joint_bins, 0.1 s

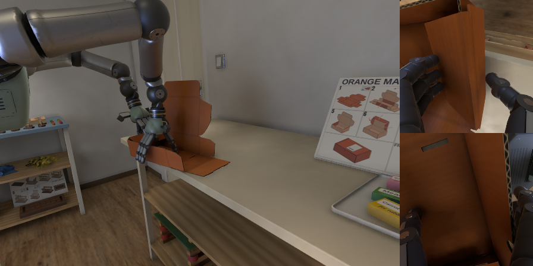R joints 103 12 -121 95 -62 16 -9, 495 -48 24, -9 1 -100, -100 -1 9, 126, tips 0 -76 145, 23 74 147, 0 74 147, -23 75 147. L joints 100 41 -114 111 -49 3 72, 516 97 56, 10 -36 -93, -2 93 -36, 64, tips 0 38 145, 23 -46 146, 0 -44 146, -23 -42 147. Torso joints 704. Base. Camera 127 -892 326, 54 81 -24, 82 -57 -7

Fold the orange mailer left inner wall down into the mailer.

128 128 128 128 128 128 128 255 128 128 128 128 128 128 128 128 128 128 127 128 126 134 129 130 134 126 123 130 128 128 128 128 128 128 128 129 128 128 129 128 128 128 128 128
